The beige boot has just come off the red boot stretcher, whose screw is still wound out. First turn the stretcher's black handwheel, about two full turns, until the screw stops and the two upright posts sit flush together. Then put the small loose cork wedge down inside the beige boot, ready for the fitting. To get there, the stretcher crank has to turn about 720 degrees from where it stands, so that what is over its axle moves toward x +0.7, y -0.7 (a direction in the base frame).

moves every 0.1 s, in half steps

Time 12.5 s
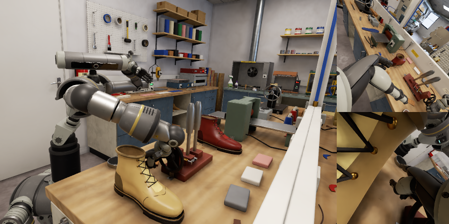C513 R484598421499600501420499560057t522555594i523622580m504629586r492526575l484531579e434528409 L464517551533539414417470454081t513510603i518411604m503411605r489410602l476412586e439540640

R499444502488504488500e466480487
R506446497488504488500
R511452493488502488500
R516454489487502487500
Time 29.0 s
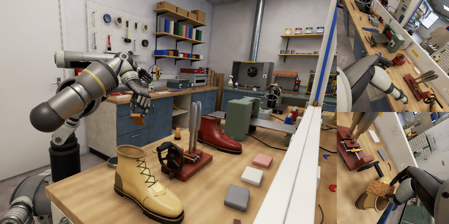C513 R474542421486596475592503461015t512519604i515555605m505538553r491536547l482535543e408542399 L464517551533539414417470454081t513510603i518411604m503411605r489410602l476412586e438540640

R494500459486504504500e480498498 Le502500501
R492502442483506506500e476500497 Le504500500
R490500431480510507500t505522493e478504498
R490502431477510507500e477506500
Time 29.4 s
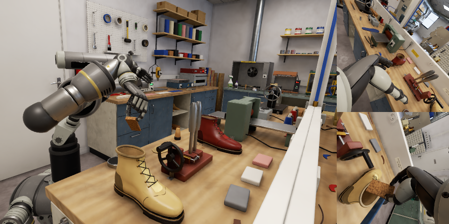C513 R472542408480591463589502455015t513519604i515555605m505538553r491536547l482535543e404542398 L464517551533539414417470454081t513510603i518411604m503411605r489410602l476412586e438540640

R490506438478508506500
R492520458486506504500
R497530477495502501500
R499522490497500501500
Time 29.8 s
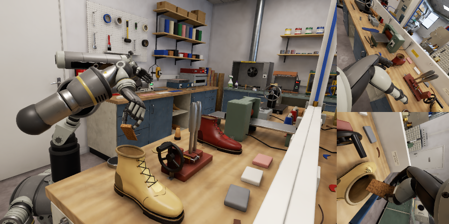C513 R471546399476587456588500452015t514519604i515555605m505538553r491536547l482535543e399544398 L464517551533539414417470454081t513510603i518411604m503411605r489410602l476412586e438540640

hold
hold
hold
R502528501
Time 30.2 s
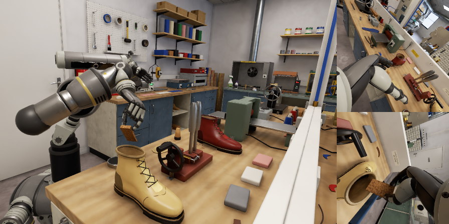C513 R471547399476587456588500452015t514519604i515555605m505538553r491536547l482535543e398545398 L464517551533539414417470454081t513510603i518411604m503411605r489410602l476412586e438540640

R502556501
R500564500
R502560501
R503554502
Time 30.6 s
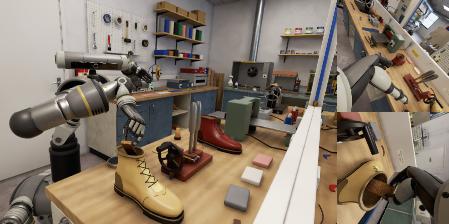C513 R471561400476586456588500452015t514519604i515555605m505538553r491536547l482535543e393547398 L464517551533539414417470454081t513510603i518411604m503411605r489410602l476412586e438540640

R502546504
R502534504e488496500
R502524501
R502514501
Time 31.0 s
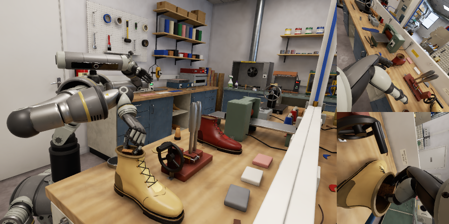C513 R472568400476586456588500452015t514519604i515555605m505538553r491536547l482535543e391547398 L464517551533539414417470454081t513510603i518411604m503411605r489410602l476412586e439540640

hold
R498502499
hold
Rt503517495i500488496
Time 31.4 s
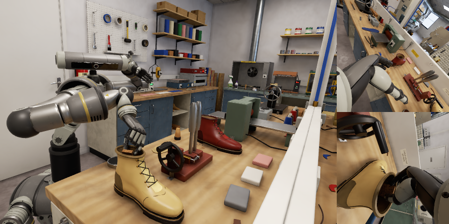C513 R471568400476587456588500452015t514519604i515555605m505538553r491536547l482535543e391547398 L464517551533539414417470454081t513510603i518411604m503411605r489410602l476412586e439540640

Rt501506499i500496499
Rt500499500i501500500
Ri501500500
Rt499499500
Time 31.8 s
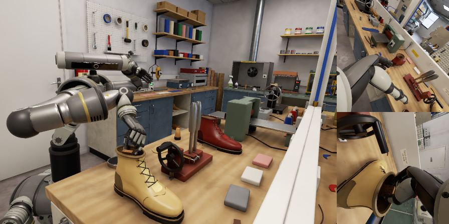C513 R471568400476587456588500452017t515518604i515557605m505538553r491536547l482535543e391547398 L464517551533539414417470454081t513510603i518411604m503411605r489410602l476412586e439540640

Rt499498500i500501500
Rt499496500i500503500
Rt499491500i500508501m500499503r500499502l500499502
Rt498491500i499508501m500499506r500499503l500499503
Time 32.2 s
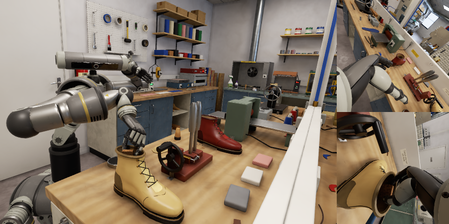C513 R471568400476587456588500452025t514512604i515563606m505537554r491535548l481534544e391547398 L464517551533539414417470454081t513510603i518411604m503411605r489410602l476412586e439540640

Rm500499506r500498506l501498503
Rt499500500i499502500m500500505l501499504
Ri499501499m500500504r500500503
R500496500t500503500r500500502l500500502
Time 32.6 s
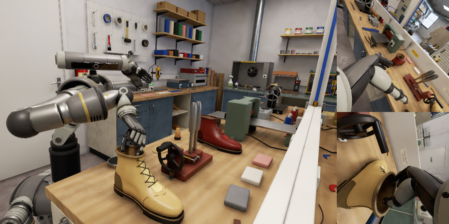C513 R471568400476587456588500452028t513510604i513566605m505537561r491534553l482533548e391547398 L464517551533539414417470454081t513510603i518411604m503411605r489410602l476412586e439540640

R500482500r500500502l500500501
R502462501501500498500l500500501
R500442500506500494500l500500501
R497428501511500490500r500500501
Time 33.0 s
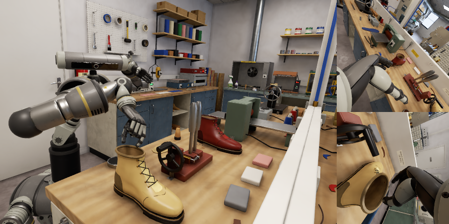C513 R471558400479589459588498452027t513512604i513566605m505537562r491534555l482533549e393547398 L464517551533539414417470454081t513510603i518411604m503411605r489410602l476412586e439540640

R485422505515498483500l501500501
R470422515520498477500
R452434525521498476500
R440448534520498477500e467518504
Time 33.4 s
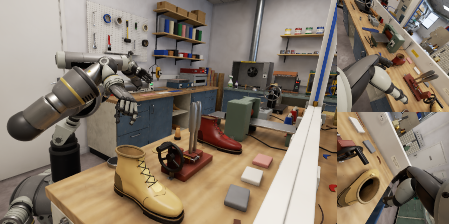C513 R464543405496596472588490453027t513512604i513567605m505537562r491534555l482533550e391550398 L464517551533539414417470454081t513510603i518411604m503411605r489410602l476412586e439540640

R441458533518498481500e467514504
R450466529516498484500e472506504
R472482516510500492500
R492496505
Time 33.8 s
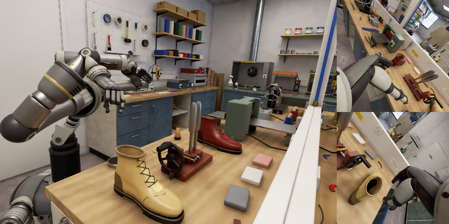C513 R455537410505598481587486453027t513512604i513567605m505537562r491534555l482533550e385552399 L464517551533539414417470454081t513510603i518411604m503411605r489410602l476412586e438540640

R502500501500500500500
hold
hold
hold
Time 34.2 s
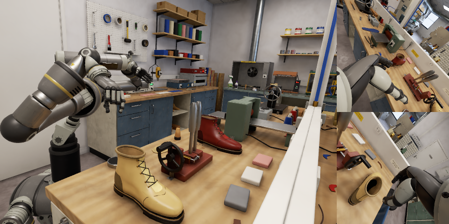C513 R456537410505598481587486453027t513512604i513567605m505537562r491534555l482533550e385552399 L464517551533539414417470454081t513510603i518411604m503411605r489410602l476412586e438540640

hold
hold
hold
hold
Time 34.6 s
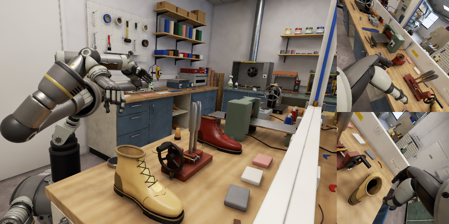C513 R456537410505598481587486453027t513512604i513567605m505537562r491534555l482533550e385552399 L464517551533539414417470454081t513510603i518411604m503411605r489410602l476412586e438540640

hold
R500500500
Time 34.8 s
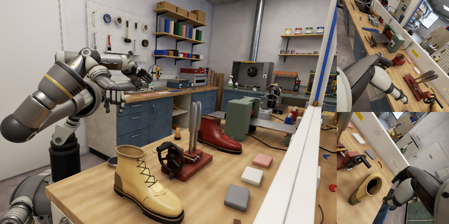C513 R456537410505598481587486453027t513512604i513567605m505537562r491534556l482533550e385552399 L464517551533539414417470454081t513510603i518411604m503411605r489410602l476412586e438540640

done
